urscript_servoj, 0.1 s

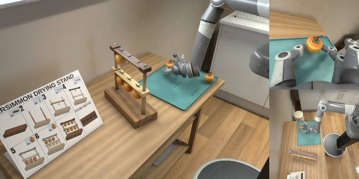R joints 12 85 15 99 44 -86 82, 707 -75 858, 83 -37 -42, -26 -92 29, 48, tips 0 -37 176, 30 105 172, 0 34 178, -30 104 173. Torso joints 975. Camera -125 995 1622, 61 -54 -58, -66 -75 1
servoj([0.2132, 1.4856, 0.2646, 1.7198, 0.7636, -1.5039, 1.4255])
rq_move(175)
set_thumb([0.000, -0.037, 0.176])
set_index([0.030, 0.105, 0.172])
set_middle([0.000, 0.034, 0.178])
set_ring([-0.030, 0.104, 0.173])
set_torso([0.975])

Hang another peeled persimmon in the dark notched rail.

servoj([0.2184, 1.3830, 0.2773, 1.8436, 0.7551, -1.5220, 1.4263])
rq_move(200)
set_thumb([0.000, -0.029, 0.174])
set_index([0.030, 0.100, 0.174])
set_middle([0.000, 0.022, 0.175])
set_ring([-0.030, 0.108, 0.170])
